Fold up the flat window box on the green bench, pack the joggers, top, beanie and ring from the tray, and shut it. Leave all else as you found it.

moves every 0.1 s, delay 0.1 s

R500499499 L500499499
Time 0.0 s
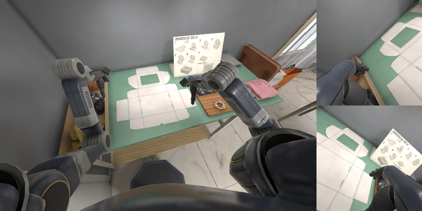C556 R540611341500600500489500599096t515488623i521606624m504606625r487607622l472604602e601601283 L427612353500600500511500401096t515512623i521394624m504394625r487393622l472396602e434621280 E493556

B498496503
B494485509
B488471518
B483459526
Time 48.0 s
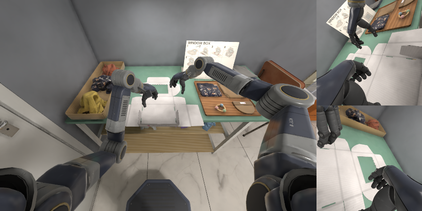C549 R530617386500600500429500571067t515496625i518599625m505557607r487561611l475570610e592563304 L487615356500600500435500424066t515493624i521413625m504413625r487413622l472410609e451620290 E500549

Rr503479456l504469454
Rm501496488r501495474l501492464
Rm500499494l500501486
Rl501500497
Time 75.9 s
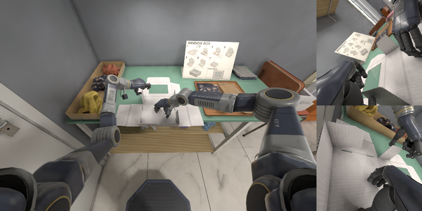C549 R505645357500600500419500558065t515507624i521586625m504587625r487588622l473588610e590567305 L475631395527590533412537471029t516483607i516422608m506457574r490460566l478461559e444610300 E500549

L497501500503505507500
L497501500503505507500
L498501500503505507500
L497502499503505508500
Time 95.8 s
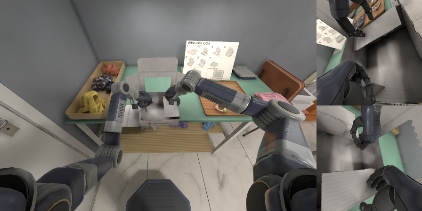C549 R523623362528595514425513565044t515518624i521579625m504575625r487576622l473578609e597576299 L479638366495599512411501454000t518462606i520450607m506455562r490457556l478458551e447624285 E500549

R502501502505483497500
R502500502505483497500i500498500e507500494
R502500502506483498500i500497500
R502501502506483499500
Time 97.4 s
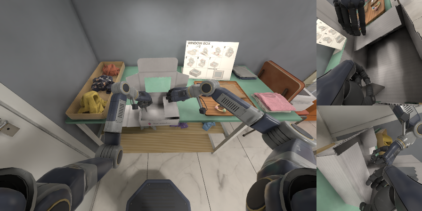C549 R525623367495581559401503488042t515518624i521574625m504575625r487576622l473578609e605588287 L479638366495599512411501454000t518462606i520450607m506455562r490457556l478458551e447624285 E500549

R499500499500500500500
R499501499t500504500i501495500m500496500r500495500l500497500
R500508498502499501500t500505500m500495500l500496500
R500515497505498503500t500505500i501494500m500495500r500494500l500496500
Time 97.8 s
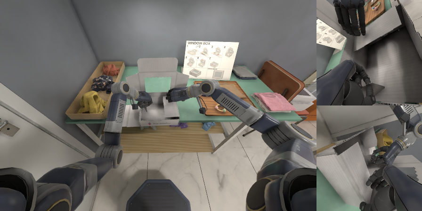C549 R525625367494580560401502488036t515521624i521572626m504572625r487572622l473576609e605589286 L479638366495599512411501454000t518462606i520450607m506455562r490457556l478458551e447624285 E500549

R501520496505498503500t500504500i500494500m500495500r500494500l500496500
R501520496504498503500t500504500i500494500m500495500r500494500l500496500e499518487
R501519498503498503500t500504500i500500499m500495500r500494500l500495500e498515490
R502518499501498502500t500504500i500501500m500495500r500494500l500495500
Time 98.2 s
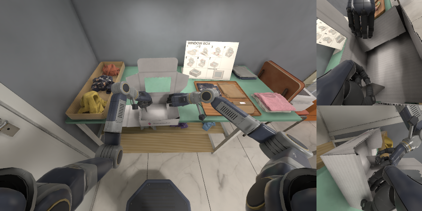C549 R525632366488575565401497485026t515525625i520567625m504566625r487565622l473570609e604598280 L479638366495599512411501454000t518462606i520450607m506455562r490457556l478458551e447624285 E500549

R503519500500498501500t500499500m500495500r500494500l500495500
R503519500t501500500i501500500m500495500r500494500l500495500
R503514500499499500500t501509498i501494499m500498499r500500499l500496500
R505509501t503525493i500486497m501493497r500502500
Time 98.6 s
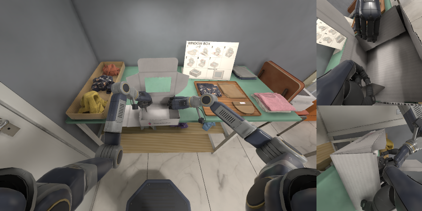C549 R525637366484575565402495482029t514525625i520572626m503565626r487558622l472564609e603602279 L479638366495599512411501454000t518462606i520450607m506455562r490457556l478458551e447624286 E500549

R505507501t504537486i500478494m501489495
Rt505538483i500475492m501486494r500501500
R503506500t505535484i500474492m501485493
Rt506534485
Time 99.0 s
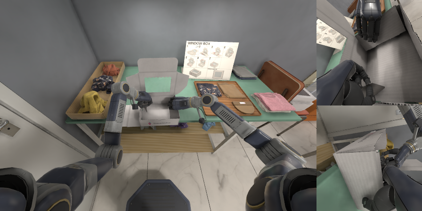C549 R526638366484575564402495482023t513531624i520572626m503566626r487561621l472563609e603602278 L479638367495599512411501454000t518462606i520450607m506455562r490457556l478458551e447624286 E500549

R503505500499500499500t506533485m502484493
R504505500
hold
R504506500
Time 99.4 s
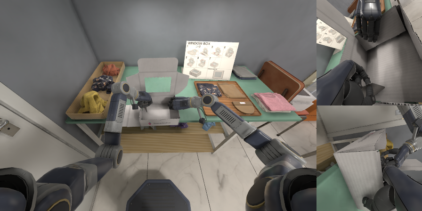C549 R526638366483575564402494482023t514532623i520572626m504566626r487561621l472563609e603603278 L479638366495599512411501454000t518462606i520450607m506455562r490457556l478458551e447624286 E500549

hold
R505506500
R505506500499499499500
R505506500
R505506500t506531486
hold
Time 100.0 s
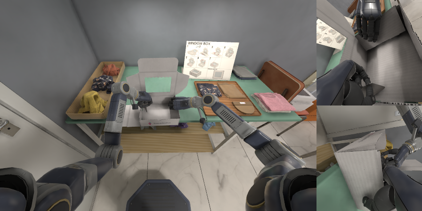C549 R527638366482574564402493481023t514532623i520572626m504567626r487561621l472563609e603603278 L479638366495599512411501454000t518462606i520450607m506455562r490457556l478458551e447624286 E500549

hold
R504508500499502497500t503516495i500486497m501491497
R504510500499503496500t500501500i500499500m500499500
R505512500499502496500t500499500i500501500m500501500r500502500l500502500
R505513501t501498500i500501500m500502500r500503500l500503500
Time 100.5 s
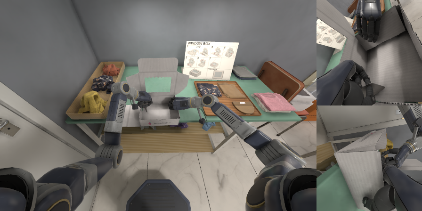C549 R527638367485575565402495483026t513531623i519575626m503569626r487562622l472563609e603603278 L479638367495599512411501454000t518462606i520450607m506455562r490457556l478458551e447624286 E500549

R504513501
R504512501 L501506500499500500500t501486492i503515488
Rt502502500i503496499m501495498r500502500l500504500
Rt502509499i502492499m502493498
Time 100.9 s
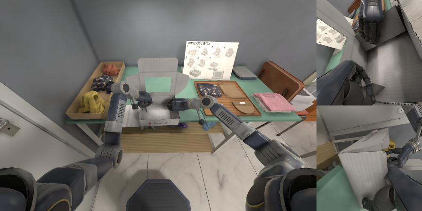C549 R527640366485575565402495483032t514529623i518580626m503573627r487566622l472566609e603604278 L479638367495599512411501454000t518463606i520450607m506455562r490457556l478458551e447624286 E500549

Rt503517495i502487498m502491497
Rt503522492i501484497m501489497r501499499
Rt502519493i501485498
R504508500500500498500t502517494i501486498
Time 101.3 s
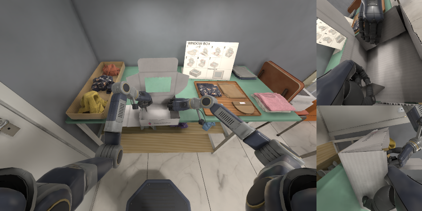C549 R527641367486575564401496484027t515533623i520578625m503572626r488567621l472569609e603603278 L479638367495599512411501454000t518463606i520450607m506455562r490457556l478458551e447624286 E500549

Rt504527488i501480496m501487496r500497499
Rt505531485i501478495m501486495
Rt505531485m501485495r500497499
hold
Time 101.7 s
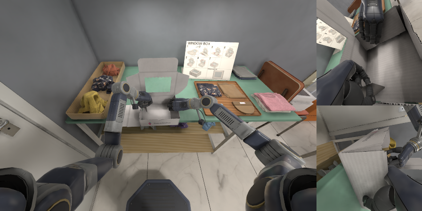C549 R527641367487575564401496484025t515534623i520577625m503572625r488566621l472569609e603603278 L479638367495599512411501454000t518463606i520450607m506455562r490457556l478458551e447624286 E500549

R503507500r500497500
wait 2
R502506500t503522491i500485497m501490497r500499500
R500504500t501507498i500496499m500497499r500500499e501498501
R499502500500498500500t500499500i500501500m500501500r500501500l500501500
